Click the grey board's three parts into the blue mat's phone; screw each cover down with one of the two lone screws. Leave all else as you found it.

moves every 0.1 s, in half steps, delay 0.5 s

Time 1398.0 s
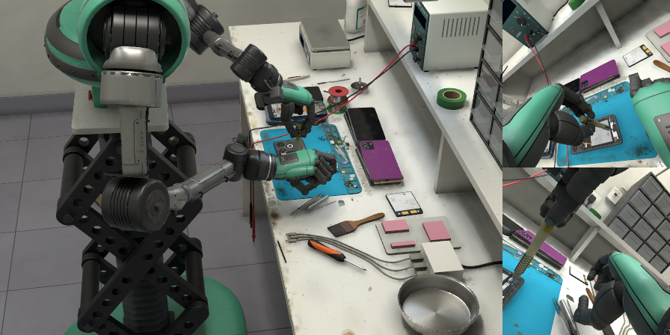C536 R538771612561579509578439511016t517525606i517568607m506544574r490541566l479539560e448724534 L525751634502600504408503462005t515462624i524443625m506442625r490457556l478458551e469720701

hold
hold
L500502502
hold
L500502500
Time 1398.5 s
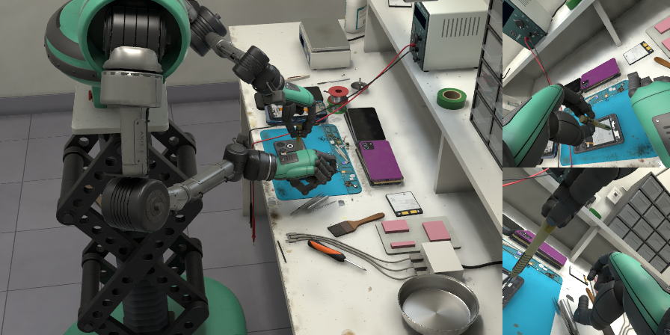C536 R538771612561579509578439511016t517525606i517568607m506544574r490541566l479539560e448724534 L525751634501600506408503462005t515462624i524443625m506442625r490457556l478458551e470720700

hold
L500502500
hold
hold
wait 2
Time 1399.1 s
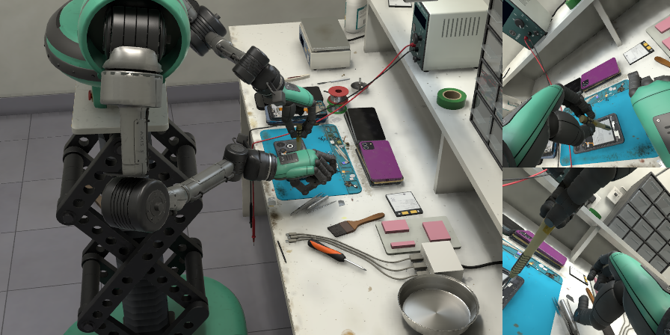C536 R538771612561579509578439511016t517525606i517568607m506544574r490541566l479539560e448724534 L525752634501600506408503462005t515462624i524443625m506442625r490457556l478458551e469720700

hold
hold
hold
hold
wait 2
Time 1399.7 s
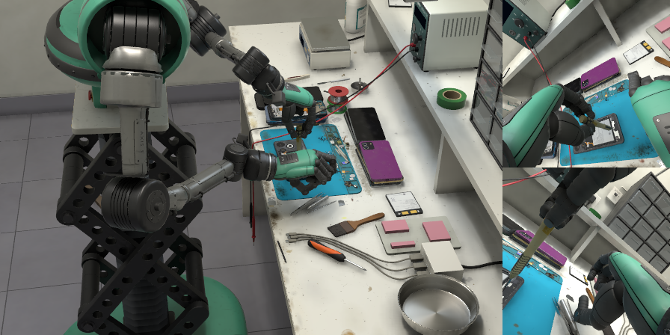C536 R538771612561579509578439511016t517525606i517568607m506544574r490541566l479539560e448724534 L525752634501600506408503462005t515462624i524443625m506442625r490457556l478458551e469720700

hold
hold
Lt500493498i499504499m501503498
hold
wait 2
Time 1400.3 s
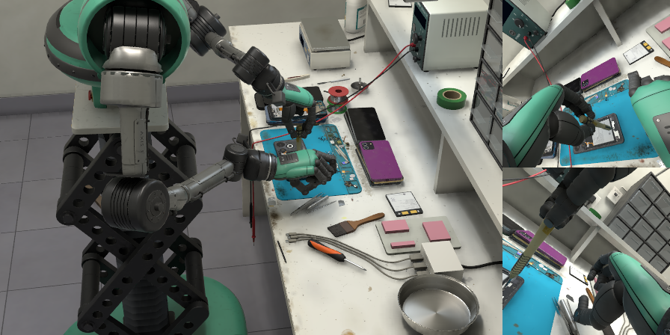C536 R538771612561579509578439511016t517525606i517568607m506544574r490541566l479539560e448724534 L525752634501600506408503462005t515462624i524443625m506442625r490457556l478458551e469720700

hold
hold
L500502500
hold
L502504504494500504500
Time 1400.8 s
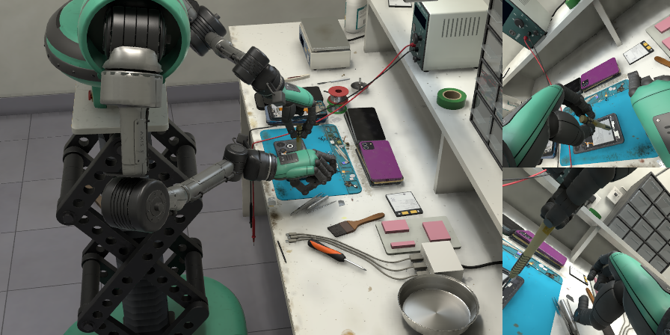C536 R538771612561579509578439511016t517525606i517568607m506544574r490541566l479539560e448724534 L525752634501600506408503462005t514462624i524443625m507442625r490457556l478458551e469720700

L504504506492506506500
L504502506494518504500
L502502502498534502500t501492498
L500502500500552500500
L500502498502562500500
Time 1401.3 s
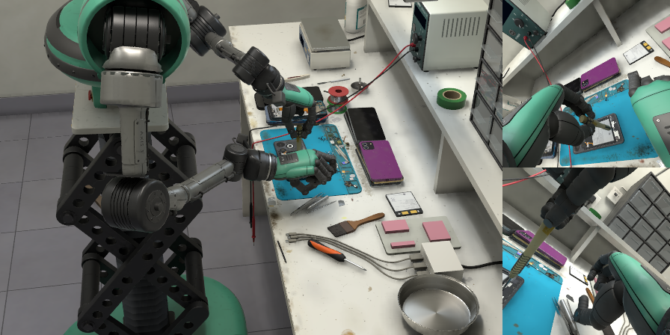C536 R538771612561579509578439511016t517525606i517568607m506544574r490541566l479539560e448724534 L525752634500600505408502462005t514462624i524443625m507442625r490457556l478458551e469720700

L500502500500566500500
L500504500500562500500
L500502500500550500500t501493498
L500502500500536500500
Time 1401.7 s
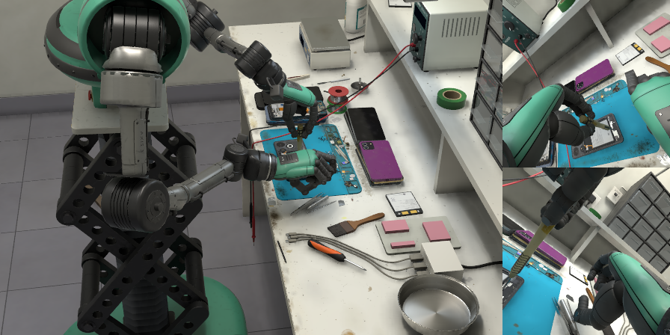C536 R538771612561579509578439511016t517525606i517568607m506544574r490541566l479539560e448724534 L526752635499600502402499479005t514462624i524443625m507442624r490457556l478458551e468718708

Lt501494498
hold
hold
Lt501493498
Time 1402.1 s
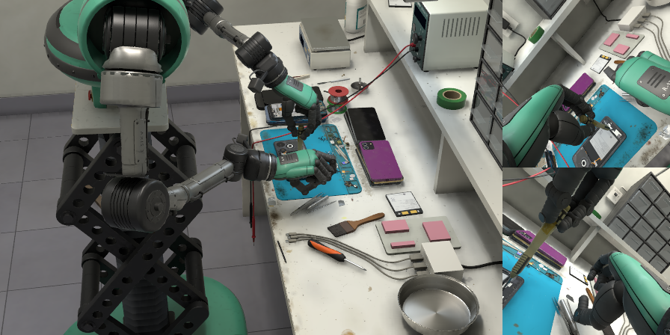C536 R538771612561579509578439511016t517525606i517568607m506544574r490541566l479539560e448724534 L526752634500600503403500524005t514462624i524443625m507442624r490457556l478458551e467712718

Lt501492498
L500502502498500502500
L500504508496500502500
L502504510494506502500
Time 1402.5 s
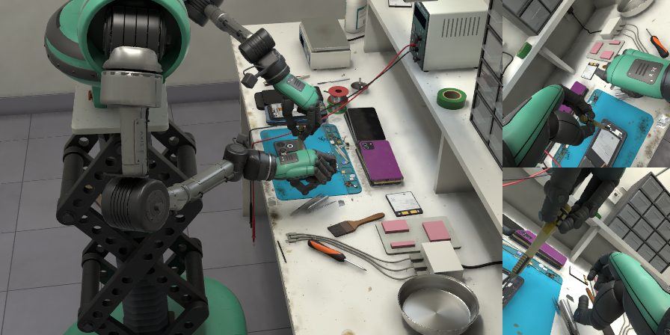C536 R538771612561579509578439511016t517525606i517568607m506544574r490541566l479539560e448724534 L526752634501600503406500535005t514463624i524443625m507442624r490457556l478458551e467710720

L502504506496522502500
L502504500500538500500
L502502498502554500500t501494498
L500502498500564502500
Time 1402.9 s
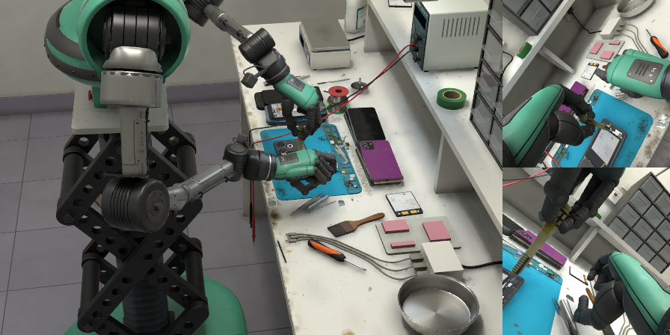C536 R538771612561579509578439511016t517525606i517568607m506544574r490541566l479539560e448724534 L526752635500600501406500535005t515462624i524443625m507442624r490457556l478458551e467710721

L500504498500568502500
L502502500500570500500t502493498
L500502498500570500500t502492497
L502502498500564500500t502491497i499505498
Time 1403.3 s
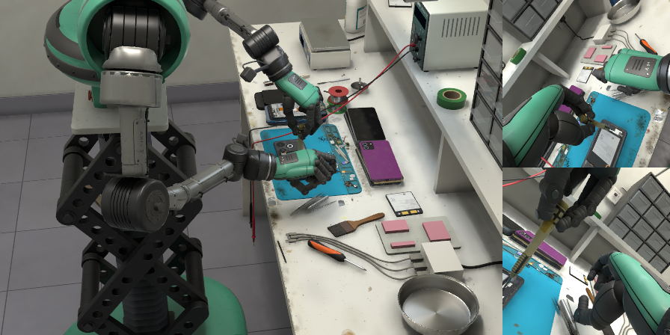C536 R538771612561579509578439511016t517525606i517568607m506544574r490541566l479539560e448724534 L526752635500600500415500553005t515462624i524443625m507442624r490457556l478458551e467705725

L502502496500552500500t501491497
L500502498498538500500t501489497i498506498m499504499
Lt501488496m499505498
L500502500500506500500t502488496
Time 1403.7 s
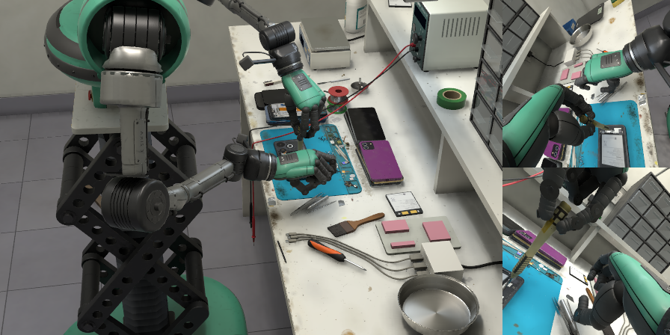C536 R538771612561579509578439511016t517525606i517568607m506544574r490541566l479539560e448724534 L526752635500600501451499587005t515463624i524443625m507442624r490457556l478458551e473698728

Lt502489496m500505498
hold
Lt502490497
hold
